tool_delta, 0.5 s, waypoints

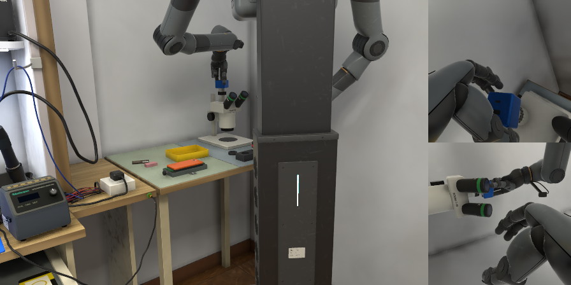R 223 216 1511, 19 38 90, -61 -68 42, 60, tips 16 8 124, 27 85 125, 6 85 125, -13 40 66. L 33 135 1689, 4 99 -11, 21 -12 -97, 73, tips 17 -2 123, 28 -91 124, 6 -92 125, -13 -40 66. Base. Camera 1178, -1 24 97, 100 2 0

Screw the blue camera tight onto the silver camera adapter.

R500499500500500500501t500500500i500500500m500500500r500500499 L500500502501513403501t500500500i500500500m500500500r500500499 B500500500
